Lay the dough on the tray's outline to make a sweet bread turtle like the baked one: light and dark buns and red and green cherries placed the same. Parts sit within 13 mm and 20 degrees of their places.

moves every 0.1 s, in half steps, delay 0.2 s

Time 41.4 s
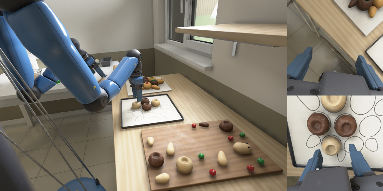C525 R490601449501600501539501408061e455565380 L425577494535585539575500434094e362573422

R594500446
R592500446500504498500
R590498446
R590498444
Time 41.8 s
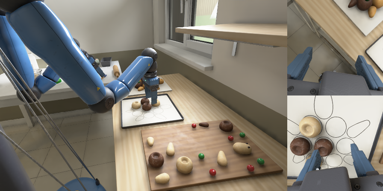C525 R509600437500600501538500407066e462564377 L426577494535585539575500434094e362573422

R592500444500502498500
R592500446
R592500446498502498500
R592498446500504498500
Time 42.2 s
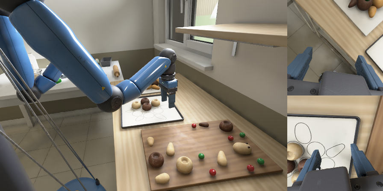C525 R530600425501600501536501407066e471562374 L426577494535585539575500434094e362573422

R592498444
R592500444500502498500
R592500446
R590504446500502498500
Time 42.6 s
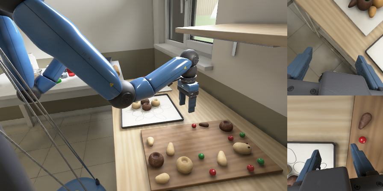C525 R550600413501600501534501406066e482557372 L426577494535585539575500434094e362573422

R590508446500504498500
R590510446
R584510451500502498500
R563508463
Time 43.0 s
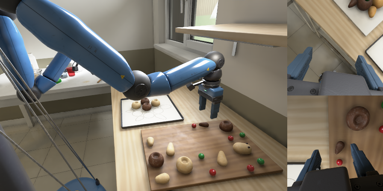C525 R570601401502600501532500405066e496549370 L426577494535585539575500434094e362573422

R538504477
R517502491
hold
hold
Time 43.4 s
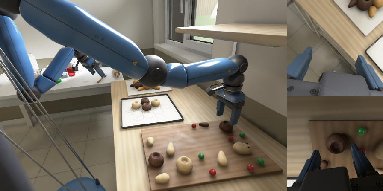C525 R585603392502600501531500405066e507537368 L426577494535585539575500434094e362573422

hold
R500522500
R500544500
R500546500
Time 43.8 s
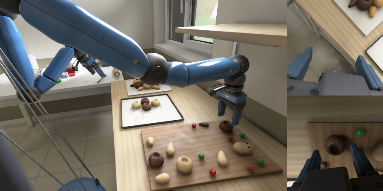C525 R585603392503600501531500405066e508537368 L426577494535585539575500434094e362573422

R502536500500500498490
R500524500
R500512500
hold
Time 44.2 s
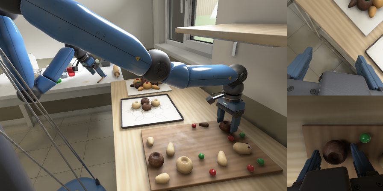C525 R585612392503600501531500405066e509534368 L426577494535585539575500434094e362573422

R500500500
hold
hold
hold
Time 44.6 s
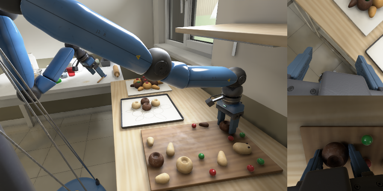C525 R585614392503600501531500405056e510533369 L426577494535585539575500434094e362573422

hold
R500498500500500500497
hold
R500500500
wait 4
R500500500500500502497
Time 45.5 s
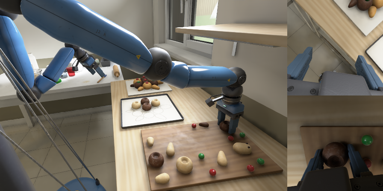C525 R585614392503600501531500405053e510533369 L426577494535585539575500434094e362573422

hold
hold
hold
R498484500
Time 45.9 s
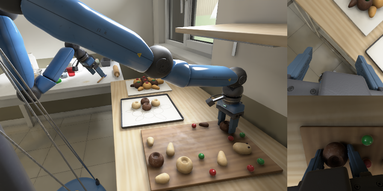C525 R585614392502600501531500405051e511532369 L426577494535585539575500434094e362573422

R498470500
R500478500
hold
hold
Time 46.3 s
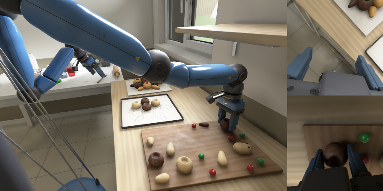C525 R585610392503600501531500405050e509535368 L426577494535585539575500434094e362573422

R500480500
R498460500
R489450507500504500500
R479448514500508500500
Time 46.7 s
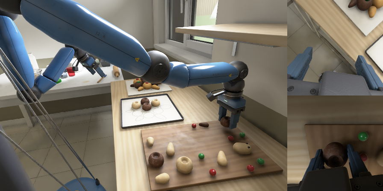C525 R585606392503600501531500405050e508536368 L426577494535585539575500434094e362573422

R458466528500516500500
R439488541500524500500
R430500548500528502500
R428502550500528502500
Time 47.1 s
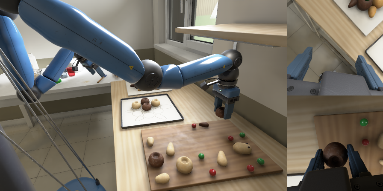C525 R579599396503600501522500403050e503542369 L426577494535585539575500434094e362573422

R426502550500528500500
R424500551500530500500
R426498550500530502500
R428500550500528502500
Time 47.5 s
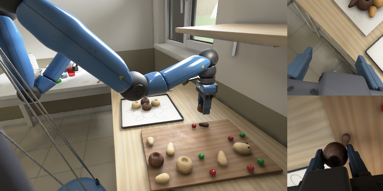C525 R560599409503600500497500400050e488553373 L426577494535585539575500434094e362573422

R426500550500528500500
R426500550500530500500
R426500550500530502500
R426502550500528502500
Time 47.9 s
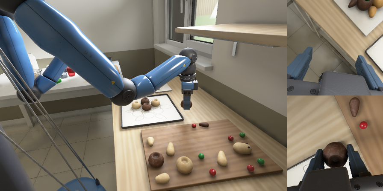C525 R546599419503600499478500402050e481557375 L426577494535585539575500434094e362573422

R426506550500528500500
R428508552500530500500
R428512550500530500500
R434510546502526500500
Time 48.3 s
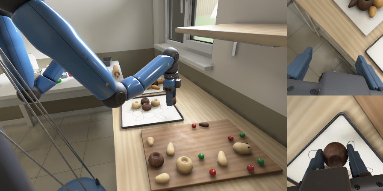C525 R529600430503600498457500410050e473560378 L426577494535585539575500434094e362573422

R449510534502520500500
R468506521500512500500
R485502509500506502500
hold
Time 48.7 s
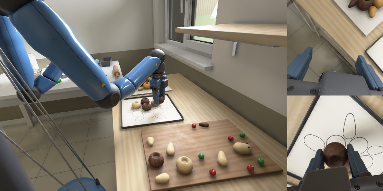C525 R517602439503600498441500419050e466562380 L426577494535585539575500434094e362573422

hold
hold
hold
R500528500
R500554500
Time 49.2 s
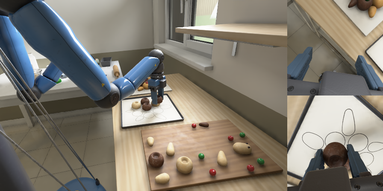C525 R516602440502600498440500420050e466562380 L426577494535585539575500434094e362573422

R500558498
R500546500
R500532500
R500516500500500498508
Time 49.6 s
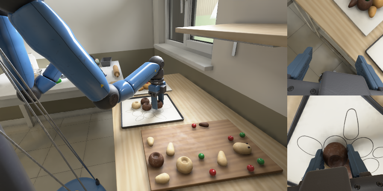C525 R516611440502600498440499420050e465563379 L426577494535585539575500434094e362573422

hold
R498500500
hold
hold
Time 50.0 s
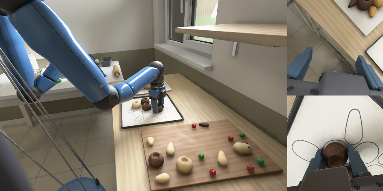C525 R516616440502600498440500420058e464563379 L426577494535585539575500434094e362573422

hold
R500484500
R500466500
R500448498
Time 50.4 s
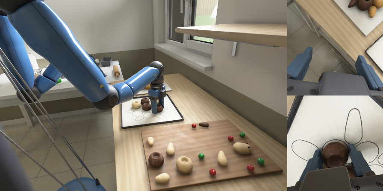C525 R515616440502600498440500420058e464563379 L426577494535585539575500434094e362573422

R499440494500498500507
R498444476502494500500
R496456450504490498500
R494474424506484496500
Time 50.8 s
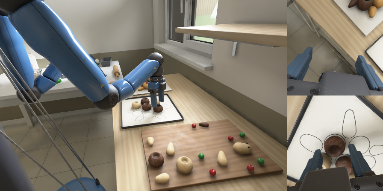C525 R515604439503600499441500419061e465563379 L426577494535585539575500434094e362573422

R490492406505478494500
R489500397503478494500
R491500394501478494500
R491500396499476494500
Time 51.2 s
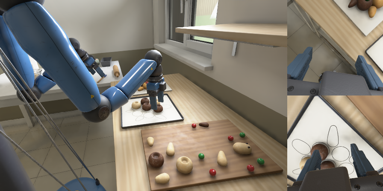C525 R514600421507600504453506412065e459568368 L426577494535585539575500434094e362573422

R491502398498476494500
R491502398498478496500
R491502396496478498500
R491502394494478499500
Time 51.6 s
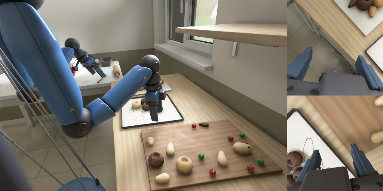C525 R512599395510599506471509405065e445573351 L426577494535585539575500434094e362573422

R489502397492478499500
R489506397492478499500
R491510396492476501500
R491512398492478503500
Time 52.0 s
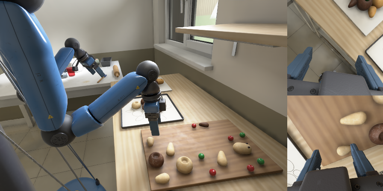C525 R509600372510599504488505401065e434573345 L426577494535585539575500434094e362573422

R492514404492480505500
R494512426494484504500
R496508454496490502500
R500504478
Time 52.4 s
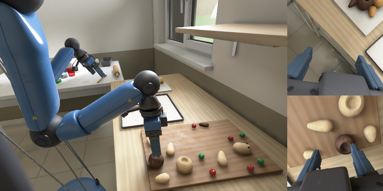C525 R508602354508600501502501400065e429572345 L426577494535585539575500434094e362573422

R501502494498498500500
hold
R500500500
R500504500500500502500
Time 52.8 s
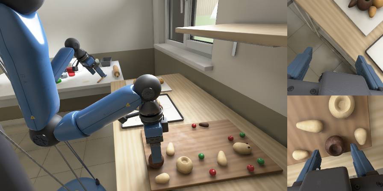C525 R507603350507600500506500400065e428572346 L426577494535585539575500434094e362573422

R498522500501500508500
R498540498499500512500
R500544498499500508500
R500538500500500504491
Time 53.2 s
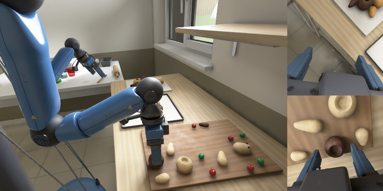C525 R507607350503600500506500400065e429572346 L426577494535585539575500434094e362573422

R498526500
R500512500
R500504500
hold
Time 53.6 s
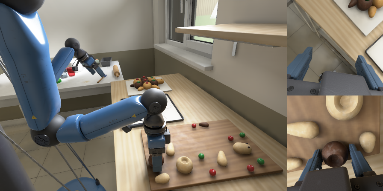C525 R507614350500600500506500400056e429572346 L426577494535585539575500434094e362573422

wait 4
R500500500500500500497
hold
hold
hold
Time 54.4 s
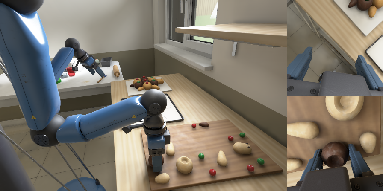C525 R507614350500600500506500400056e429572346 L426577494535585539575500434094e362573422

hold
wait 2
R500498500500502500497
hold
hold
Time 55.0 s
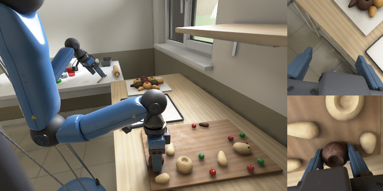C525 R507614350500600500506500400053e429572346 L426577494535585539575500434094e362573422

hold
R500484500499500494500
R500466500499498490500
R500468500499498492500
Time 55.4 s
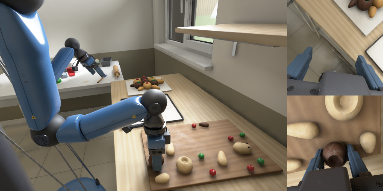C525 R507614350501600500505500400051e429572346 L426577494535585539575500434094e362573422

hold
hold
hold
hold
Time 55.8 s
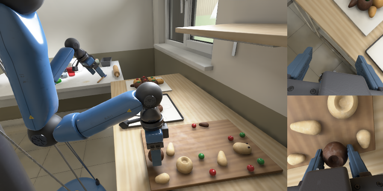C525 R507609350506600500506499400051e427572346 L425577494535585539575500434094e362573422

R500480500500500496500
R500460502501500492500
R495454516501496490500
R491458535499490492500
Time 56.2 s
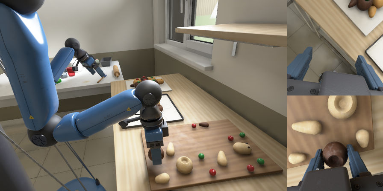C525 R507606350508600500506499400051e427572346 L426577494535585539575500434094e362573422

R487474561500482496500
R481492586500474500500
R478500598502472502500
R476500600502472500500
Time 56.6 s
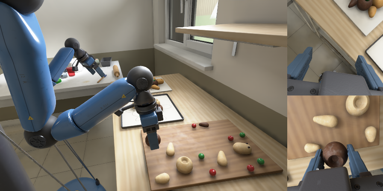C525 R505599360512599501516499401051e426572344 L426577494535585539575500434094e362573422

R476498602502470500500
R476500602504470500500
R476500602504470500500
R476500602502470502500
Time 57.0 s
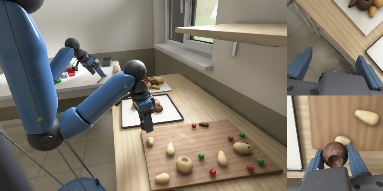C525 R500599382512599504538499407051e430572342 L426577494535585539575500434094e362573422

R476500602502470504500
R477502604502470504500
R477506604500470502500
R476508602498470504500
